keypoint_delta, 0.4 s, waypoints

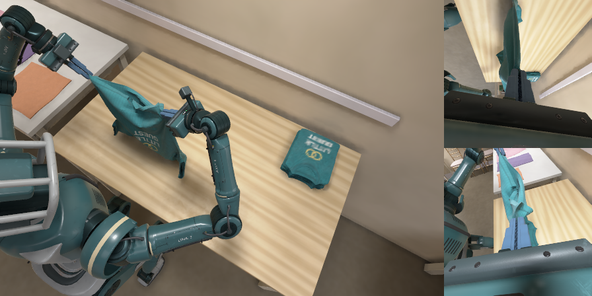R -153 640 450, -74 48 48, 55 0 84, 2. L -423 632 596, 55 83 -11, 50 -22 84, 3. Base. Camera 1844, 3 89 46, 100 -3 0

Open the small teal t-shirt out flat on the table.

R500431500503499504498499497 L499431500503498503499500496 B500500500
